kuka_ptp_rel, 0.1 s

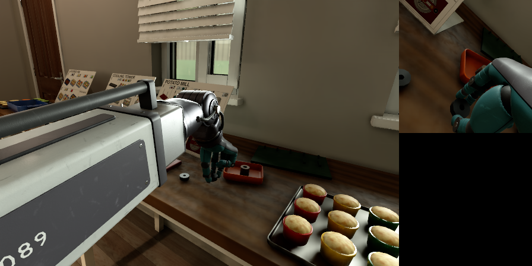R joints -3 98 42 -4 -61 8, 679 43 54, 1 1 -100, 100 -6 0, 21, tips 14 27 122, 24 64 123, 7 63 123, -8 30 72, -16 31 63. Torso joints 545. Base. Camera 229 -182 331, 81 49 -30, 53 -85 4

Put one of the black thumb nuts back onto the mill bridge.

PTP_REL {A1 -1.03, A2 1.94, A3 4.6, A4 -0.60, A5 -2.02, A6 0.93}
GRIP(6.6)
